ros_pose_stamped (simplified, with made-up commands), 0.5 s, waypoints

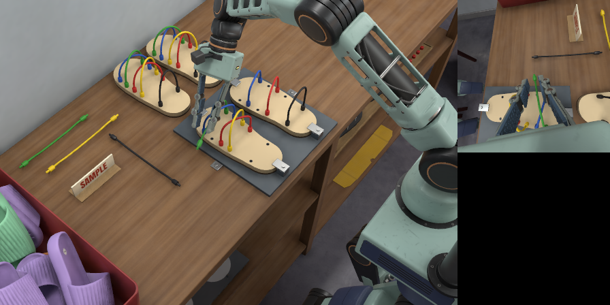R 561 106 117, -13 53 -84, 97 22 -1, 25. Base. Camera -46 761 1191, 38 -46 -80, -77 -63 0
pose: {position: {x: 0.5608, y: 0.1063, z: 0.1170}, orientation: {x: -0.599, y: -0.749, z: -0.171, w: 0.226}}
gripper: {position: 0.0254}
base: {forward: 0.0000, left: 0.0000, turn_left: 0.000}

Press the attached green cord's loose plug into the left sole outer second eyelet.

pose: {position: {x: 0.5571, y: 0.1253, z: 0.0820}, orientation: {x: -0.603, y: -0.749, z: -0.171, w: 0.217}}
base: {forward: -0.0001, left: 0.0000, turn_left: 0.000}
